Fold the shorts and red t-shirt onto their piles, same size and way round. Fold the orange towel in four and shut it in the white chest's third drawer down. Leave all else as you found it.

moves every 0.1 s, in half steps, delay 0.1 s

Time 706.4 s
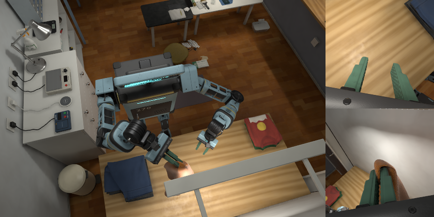C564 R519720293578541453448500414005e435761333 L559838339471587459419500559041e616820420

hold
hold
hold
hold
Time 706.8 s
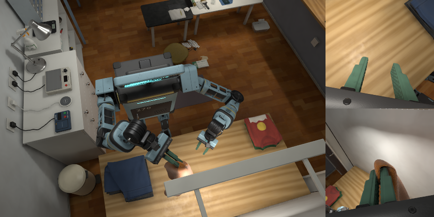C564 R519720293578541453448500414005e435761333 L559838339471587459419500559041e616820420

hold
hold
hold
hold
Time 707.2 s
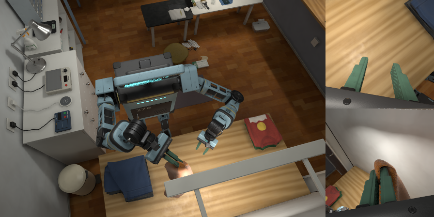C564 R519720293578540453448500414005e435761333 L559838339471587459419500559041e616820420

hold
hold
hold
hold
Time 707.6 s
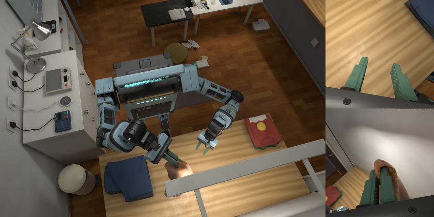C564 R519720293578540453448500414005e435761333 L559838339471587459419500559041e616820420

hold
hold
hold
hold
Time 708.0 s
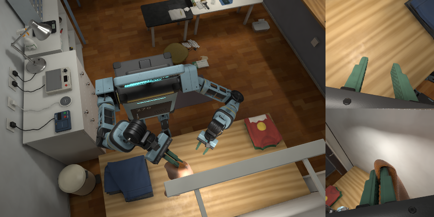C564 R519720293578540453448500414005e435761333 L559838339471587459419500559041e616820420

hold
hold
hold
hold
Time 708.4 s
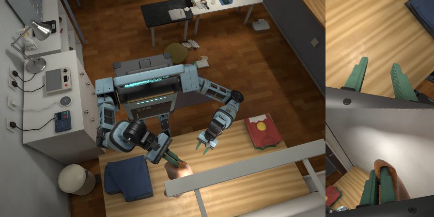C564 R519720293578540453448500414005e435761333 L559838339471587459419500559041e616820420

hold
hold
hold
hold
